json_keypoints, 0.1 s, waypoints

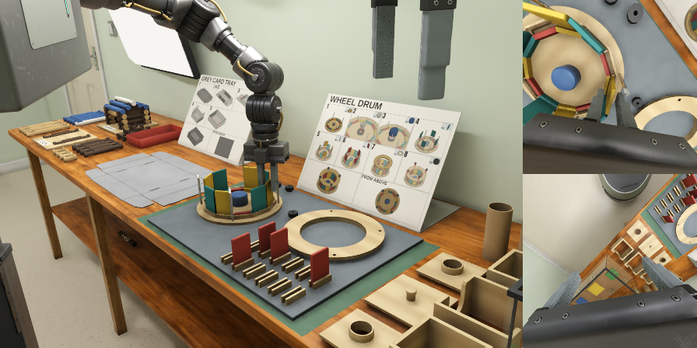R 540 -284 471, 0 0 -100, 0 100 0, 110. L 467 425 80, 0 0 -100, 89 -46 0, 22. Base. Camera 358 -732 552, 7 93 -35, 99 -10 -6
{"right": {"points": [540.0, -284.2, 591.4, 539.9, -349.2, 471.4, 540.0, -219.2, 471.4]}, "left": {"points": [467.5, 424.7, 199.5, 485.6, 415.0, 79.5, 448.7, 434.4, 79.6]}, "base": [0.0, 0.0, 0.000]}

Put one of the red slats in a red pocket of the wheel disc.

{"right": {"points": [539.6, -284.7, 591.2, 539.6, -349.6, 471.1, 539.6, -219.6, 471.2]}, "left": {"points": [467.2, 424.5, 203.5, 485.6, 414.9, 83.5, 448.7, 434.5, 83.5]}, "base": [0.6, 0.0, 0.000]}
